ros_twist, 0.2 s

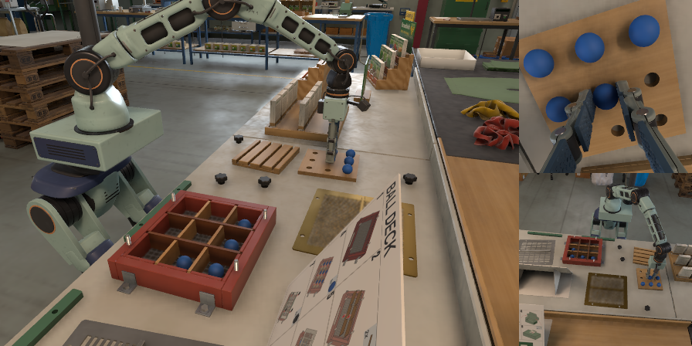R 602 292 42, 0 0 -100, 0 -100 0, 28. Base. Camera 714 -733 500, -28 84 -46, 95 32 0

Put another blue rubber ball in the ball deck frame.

twist: {linear: {x: 0.000, y: -0.006, z: 0.118}, angular: {x: 0.00, y: 0.00, z: 0.00}}
gripper: {position: 0.023}
cmd_vel: {linear: {x: 0.000, y: 0.000}, angular: {z: 0.00}}
